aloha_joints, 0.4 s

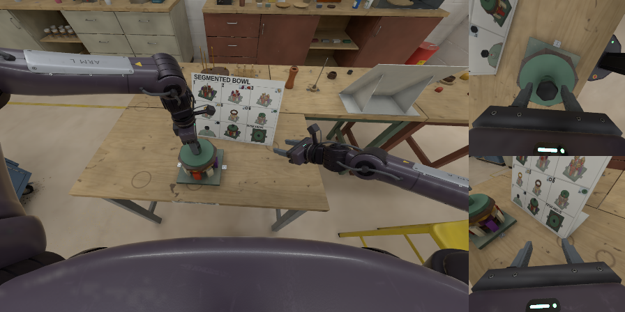R joints 61 81 -90 121 -11 -10 -106, 511 -195 139, 64 51 -58, 62 -78 0, 60. L joints 114 33 -122 100 -66 17 -103, 499 150 166, 1 -4 -100, -98 -20 0, 58. Torso joints 744. Base. Head 0 56. Camera 127 -2 642, 56 0 -83, 0 -100 0
[1.995, 0.568, -2.131, 1.742, -1.151, 0.300, -1.801, 0.52, 1.064, 1.407, -1.565, 2.120, -0.197, -0.169, -1.853, 0.54, 0.744, 0.000, 0.000, 0.000, 0.000, 0.977]

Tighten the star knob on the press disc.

[1.996, 0.533, -2.135, 1.724, -1.179, 0.307, -1.794, 0.52, 1.064, 1.408, -1.565, 2.120, -0.197, -0.168, -1.853, 0.54, 0.744, 0.000, 0.000, 0.000, -0.002, 0.977]
